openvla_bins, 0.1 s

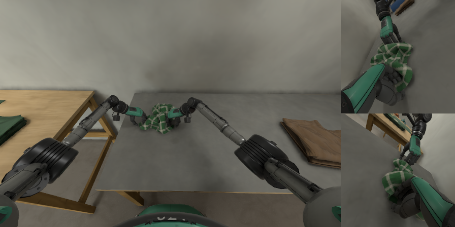R 13 73 722, -3 70 71, -96 -21 16, 22, tips 15 28 124, 21 65 125, 4 65 126, -12 66 122, -28 67 110. L -197 64 731, 3 71 71, -95 24 -20, 26, tips 15 -26 124, 21 -67 125, 4 -67 125, -12 -68 121, -27 -69 109. Base. Head 0 42. Camera 578, 0 -71 -71

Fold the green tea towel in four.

128 128 128 128 128 128 29 128 132 127 128 126 128 128 127 128 128 128 128 128 128 128 128 128 128 128 128 128 33 128 122 126 128 131 127 128 130 127 128 128 128 128 128 128 128 128 128 128 128
